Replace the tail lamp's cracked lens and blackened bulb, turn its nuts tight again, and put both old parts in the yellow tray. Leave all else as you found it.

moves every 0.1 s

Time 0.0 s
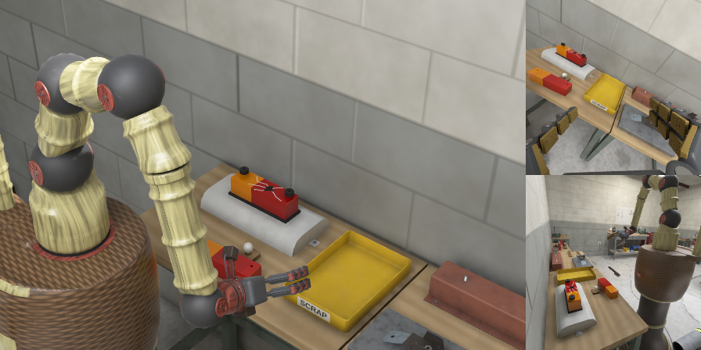C535 R515795569549546574585458470132e453667547

R499498500500500500460
R499497505499500500460
R499495513497499500460
R500492527493497500500
R502489540488496500500
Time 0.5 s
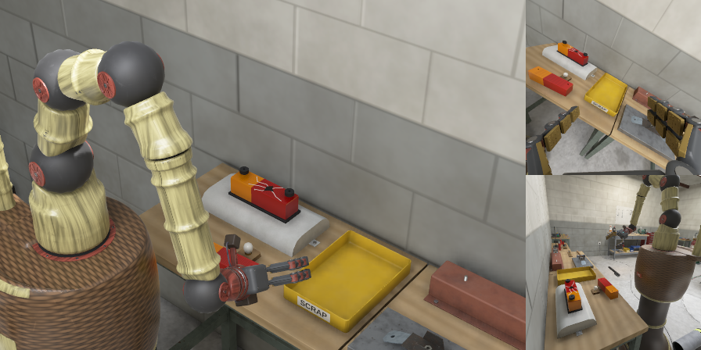C535 R516793576547550572586456475124e452664552

R502486553485495500460
R503483561483494500460
R503482564482493501460
R503481563483492501460
R503482562483491501460
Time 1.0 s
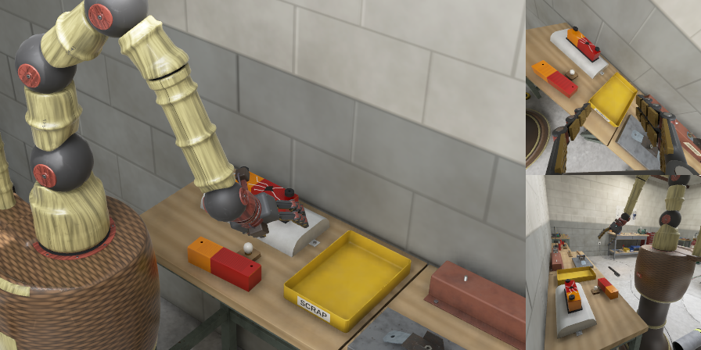C535 R518785608539571559588453499088e443647582

R503482562484491501460
R503481563484491502461
R504481563484490503500
R504481564484490503500
R505481564485489503500
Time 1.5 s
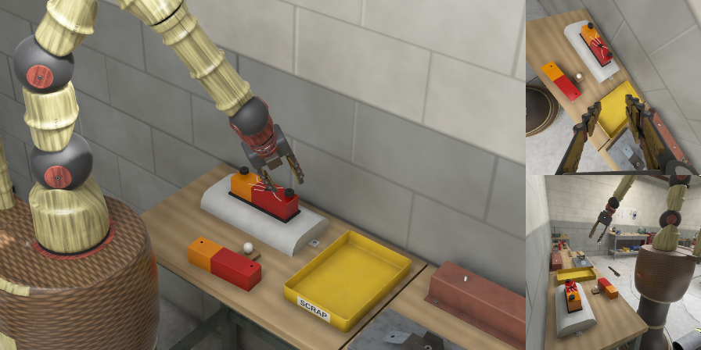C535 R520777641527588540588461527046e434637601

R504481564486489503500
R504481563486489504500
R503482563486489505500
R504481563487489506500
R504482563487489506500
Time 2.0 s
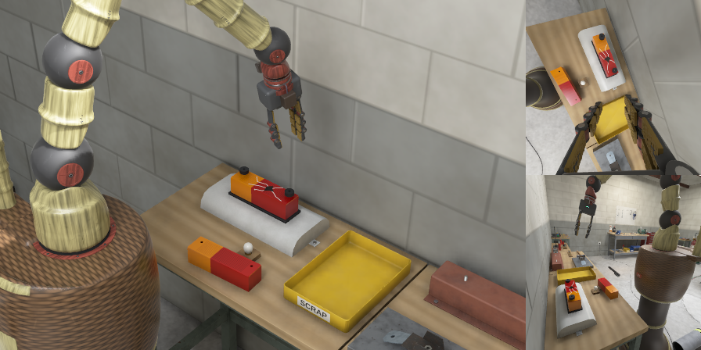C535 R522768674513597520583478552046e439636617

R504482562487489506500
R503483559488489506500
R503484554490490506500
R502487542492492505500
R501490528495495504500
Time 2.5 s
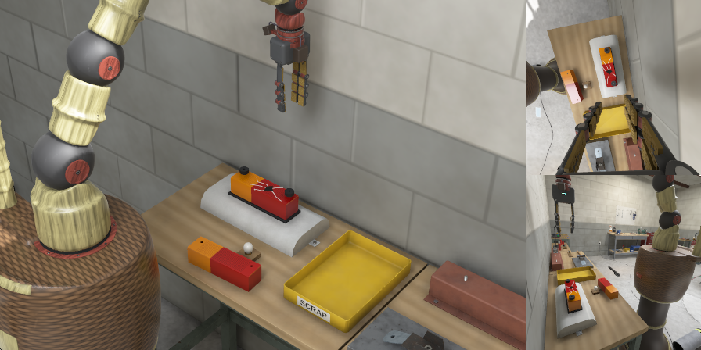C535 R524761702501600501574498568046e449646637

R501494514498497502500
R500496504
hold
hold
hold
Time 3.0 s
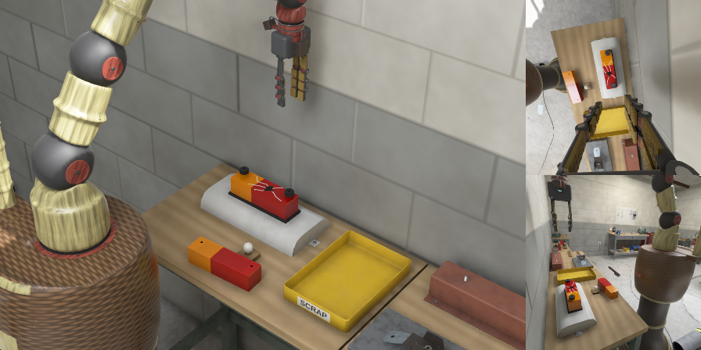C535 R523760704500600500572500569046e451647640

hold
hold
R500499498
hold
hold
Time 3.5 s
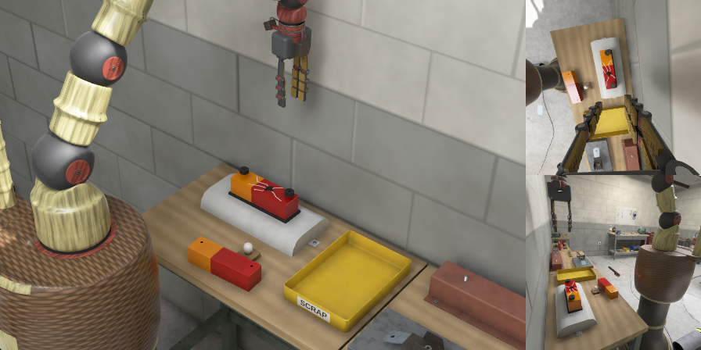C535 R524760704500600500573500569046e451648640

hold
hold
hold
R500497497
hold
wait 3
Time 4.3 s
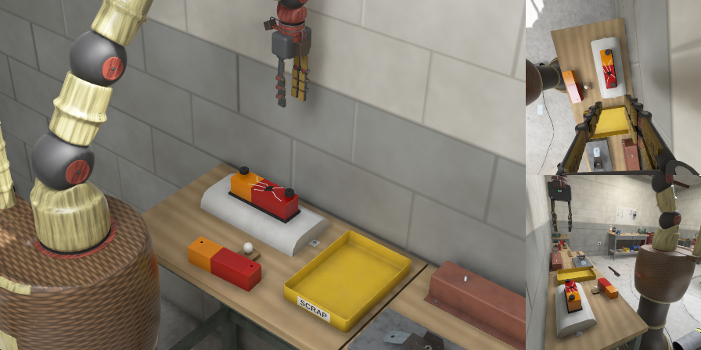C535 R524760704500600500573500569046e451647640

R499499499
R499503499e505509504
R499508498e505514504
R500514498e505521504
R500518498e505524504
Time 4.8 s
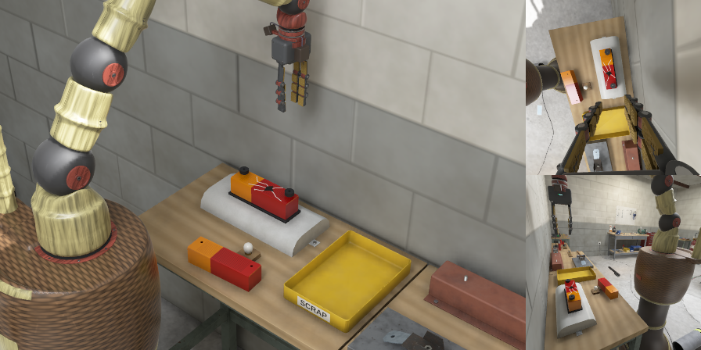C535 R524764704500600500573500569046e451651640

R500523499e506527505
R499525499e506527505
R499524499e506527505
R499521498e505526504
R500519498e505526504
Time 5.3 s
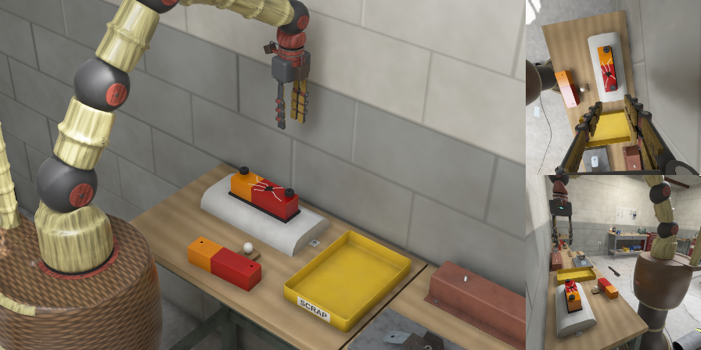C535 R524777704500600500573500569046e451663641

R500520498e505526504
R500519498e505526504
R499520498e505526504
R499519499e504526504
R499521499e505526504
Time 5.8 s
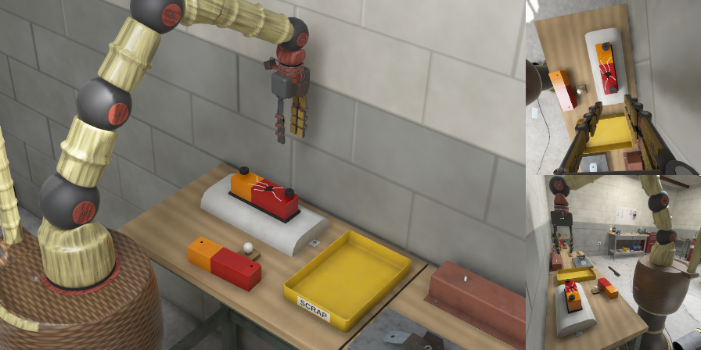C535 R524788704500600500573500569046e451674641

R500519499500500500500e505526504
R500520498e505526504
R500521498e505526504
R499520498e504525504
R499519499e504525503
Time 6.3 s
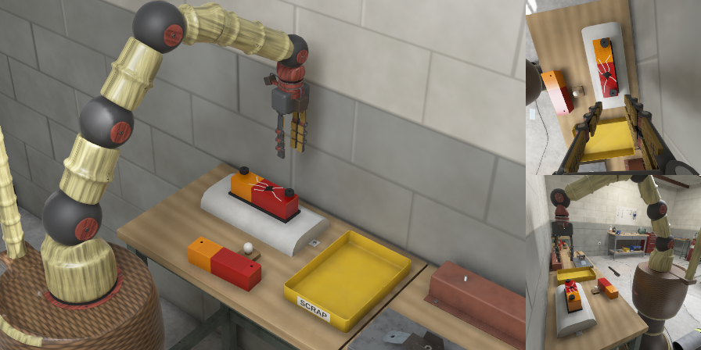C535 R524799704500600500573500569046e452685641

R499518499e504525503
R500520499e504526504
R500520499e504526504
R500521498e504526503
R500521498e504526503
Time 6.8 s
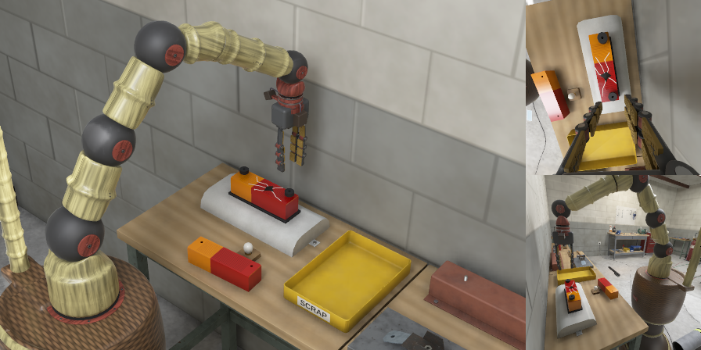C535 R524809704500600500573500569046e451696641

R500519498e504525503
R499515499e503524503
R499510499e502520502
R499505499e503514503
hold
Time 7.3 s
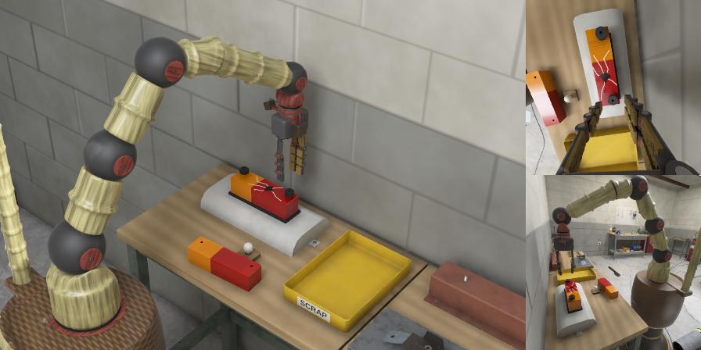C535 R524817704500600500573500569046e451705640

hold
hold
hold
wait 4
R500504498
R500509496
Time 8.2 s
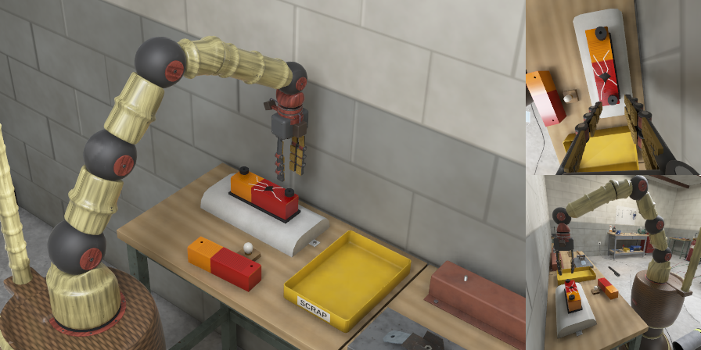C535 R524817704500600500573500569046e451705640

R500518495
R500522495
R500525495
R500522497
R499516498
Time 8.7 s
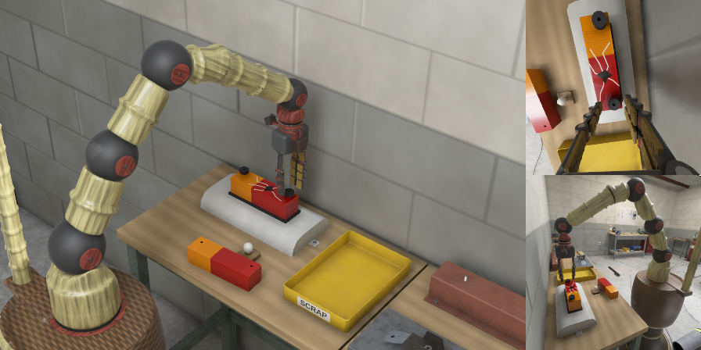C535 R524829702500600500573500569046e454708642

R499510499
hold
hold
hold
R500498498500500500460
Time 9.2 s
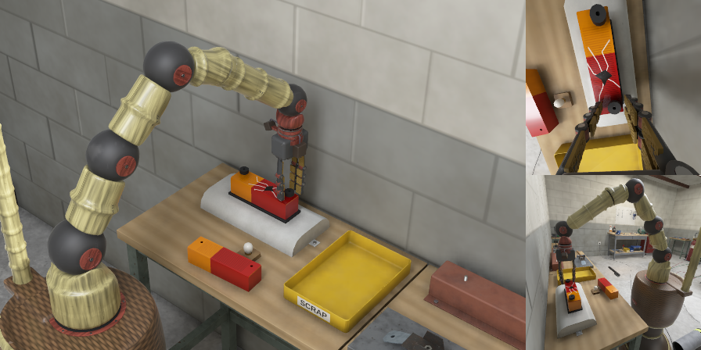C535 R524832702500600500573500569046e455709643

R500499498500500500460
R500499499500500500460
hold
R499498499500500500460
R499498499500500500461
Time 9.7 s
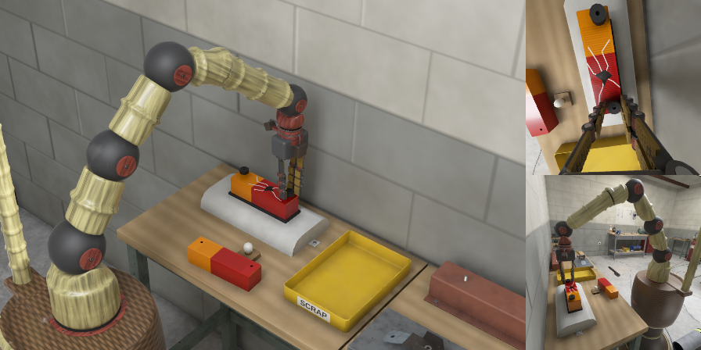C535 R524832702500600500573500569027e455709643

hold
hold
hold
R499498498
hold
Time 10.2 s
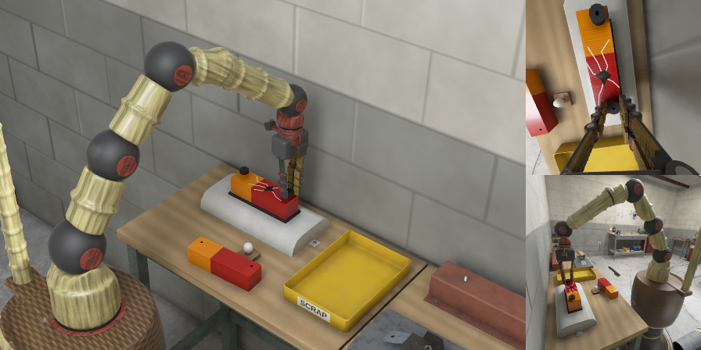C535 R524832702500600500572500569024e455709643

hold
hold
hold
R499498498501477500500
R499498498501454501500
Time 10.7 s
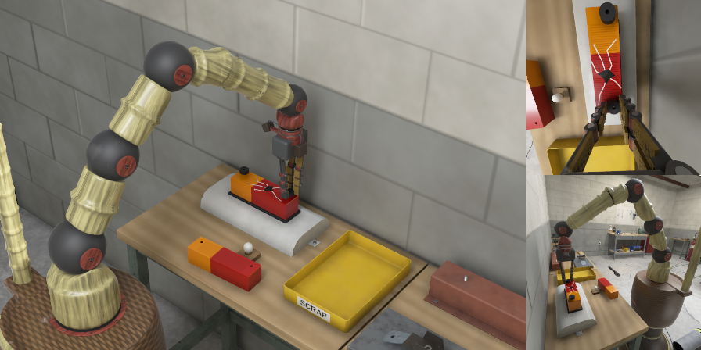C535 R524832702500600500558500582024e455709643

R499498498500441501500
R499498498500439501500
R499498499500439501500
R500498499500440501500
R500498499500440501500
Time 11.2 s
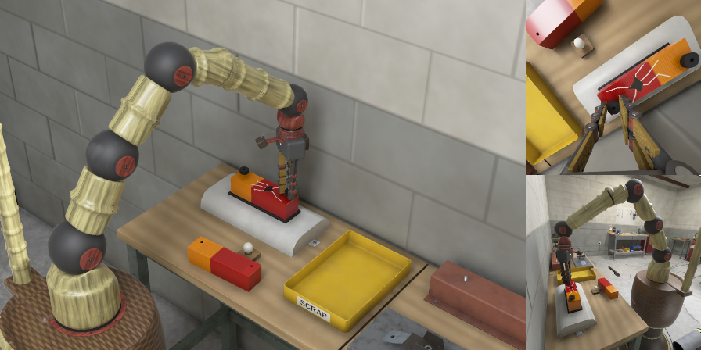C535 R524832702500600500457500590023e455709643

R499498499500440500500
R499498500500440500500
R499498500500441501500
R499498500500441501500
R499498500500440501500
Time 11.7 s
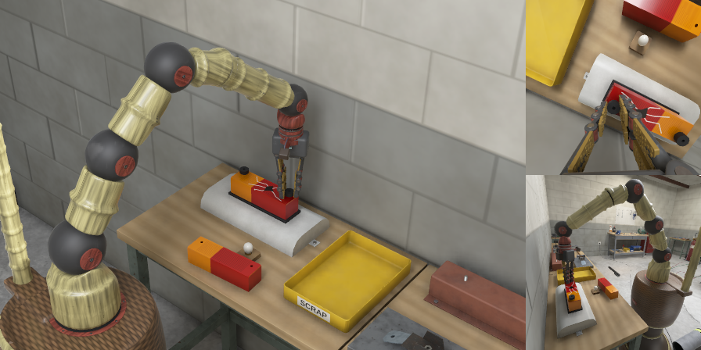C535 R525832702500600499400500507023e455710643

R499498500500440501500
R498498500500440501500
R498498500500440501500
R498498500500440501500
R498498500500441501500
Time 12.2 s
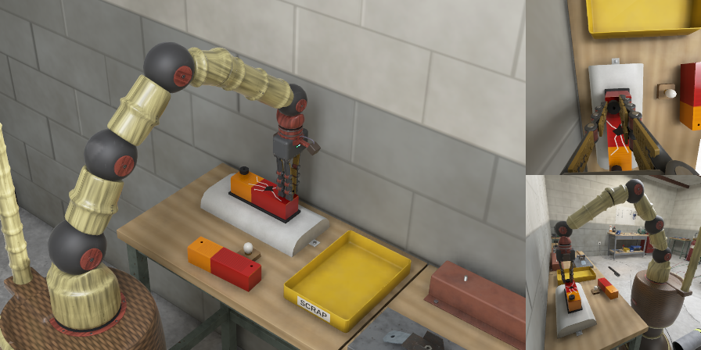C535 R525832702501600500445500417023e455709643

R497498500500441501500
R497498500500440501500
R497498500500444501510
R497498499500464501500
R497498499500485501500
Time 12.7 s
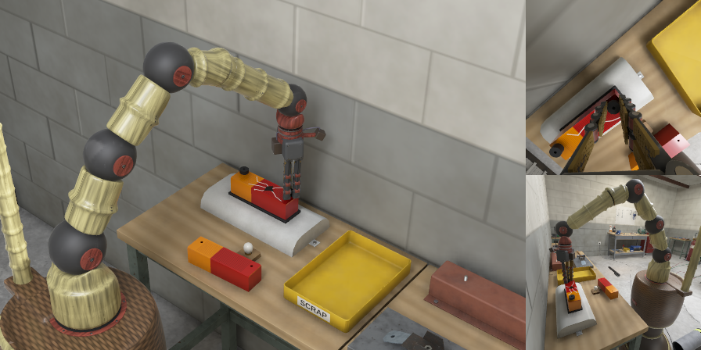C535 R525832703501600501526500403023e454709643

hold
hold
hold
hold
hold
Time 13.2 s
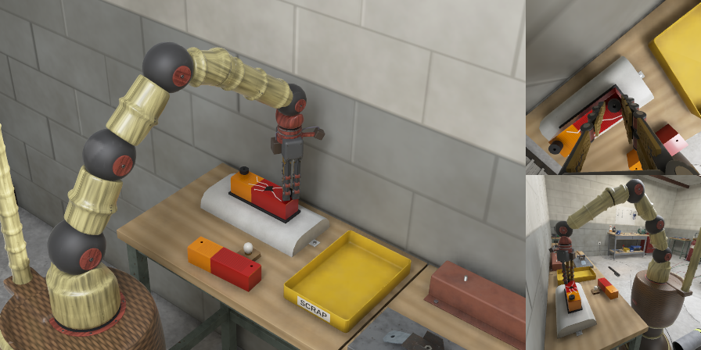C535 R524832703500600500526500404034e455709643

hold
hold
R500498499500525500500
R501498499500550500500
R501498498500563500500
R501498498499564500500
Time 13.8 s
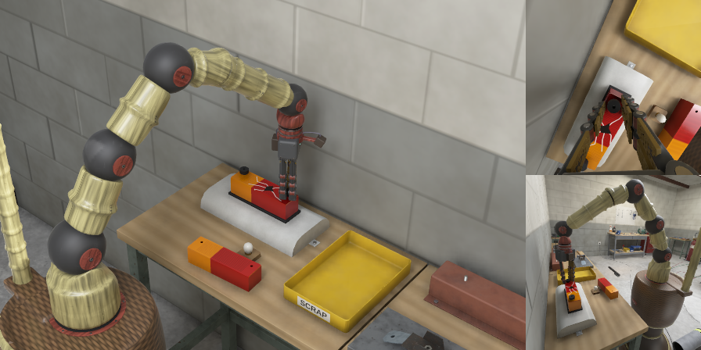C535 R524832703500600500471500404034e455710643

R501498498499564500500
R500499499500563499500
R500499498500563499500
R500498498500564500500
R501497498500564500500
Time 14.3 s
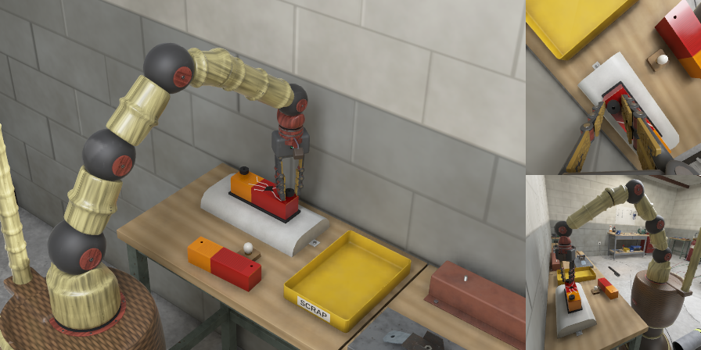C535 R525831702500600500401500485034e455710643

R500498498500563500500
R499498498500563500500
R499499498500564500500
R499499499500564500500
R499499499499563500500
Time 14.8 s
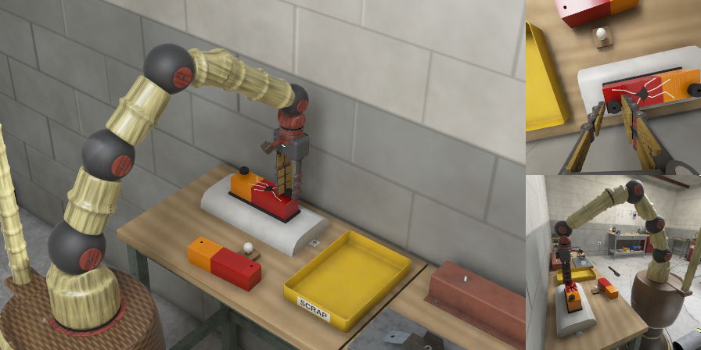C535 R525831702500600500435500576034e455710643

R499498499499563500500
R499498499500564500500
R499498499500564499500
R499498498500563499500
R499498499500563500500
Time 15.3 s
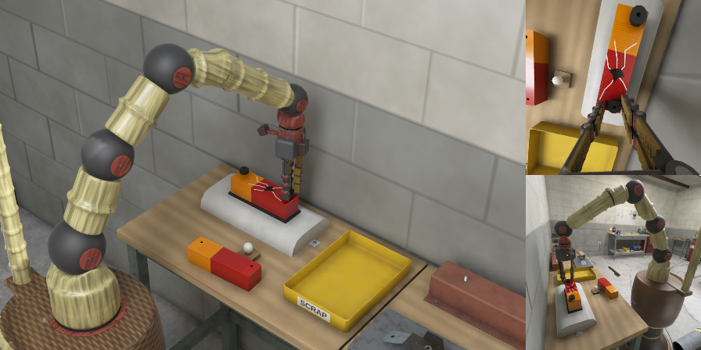C535 R524831702500600500550500587034e455710643

R500498499500564500500
R500498500500564500500
R500498500500563499500
R499498500500563499500
R499498499500560500466
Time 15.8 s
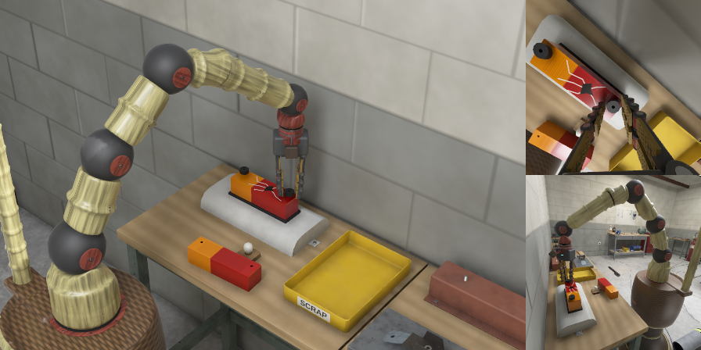C535 R524831702500600500600500493034e454710642

R499498499500539500500
R500498499500516500500
hold
hold
hold
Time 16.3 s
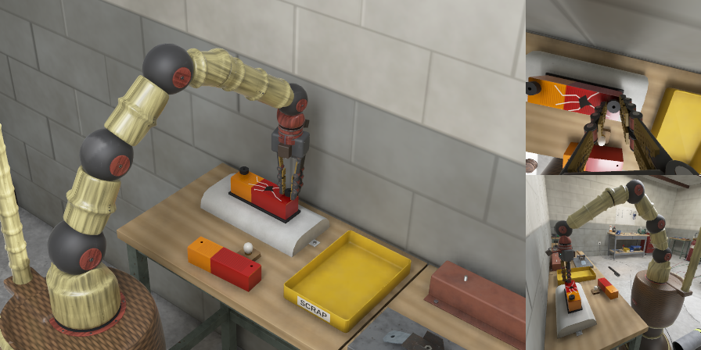C535 R524831702500600500591500459025e454710642

hold
hold
hold
hold
hold
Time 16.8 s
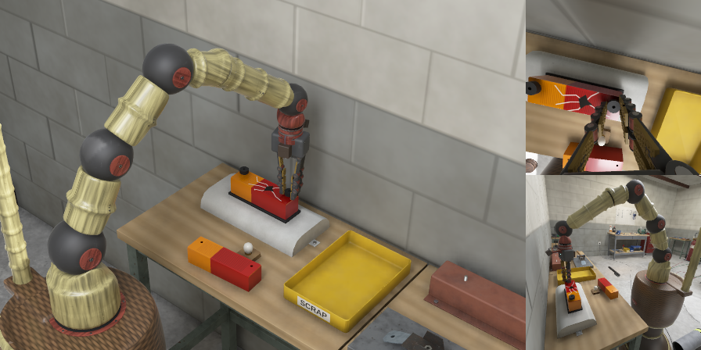C535 R524831702500600500591500459024e454710642

hold
R500499499500475500500
R500499499500450500500
R500499499501437500500
R500499499501437500500
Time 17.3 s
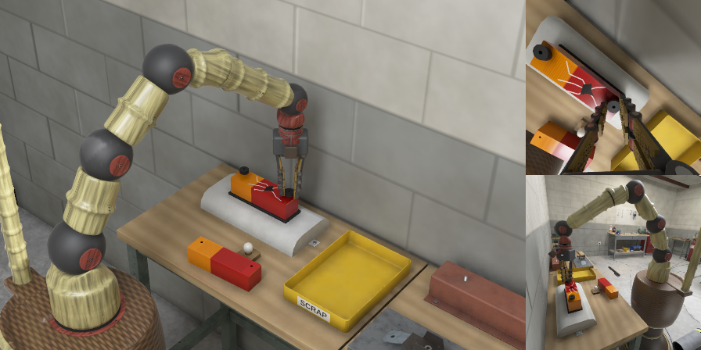C535 R524831702500600500599500514024e455710643

R500498499501436500500
R500498499500436500500
R499498499500436501500
R499498499501437501500
R499498499501437501500
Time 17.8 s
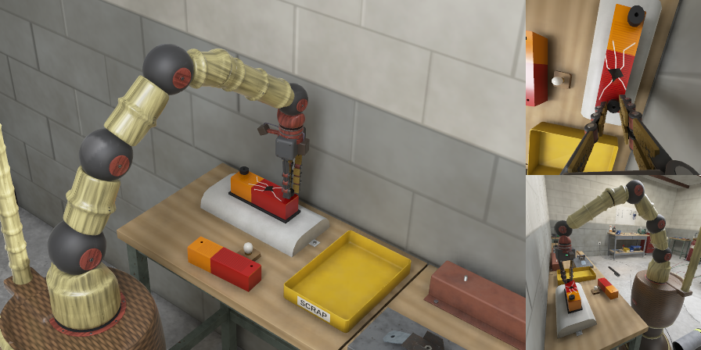C535 R525831702500600500531500595024e454710642

R499498498500436501500
R499498498500436500500
R499498498500436501500
R499498498500437501500
R499498498500437501500
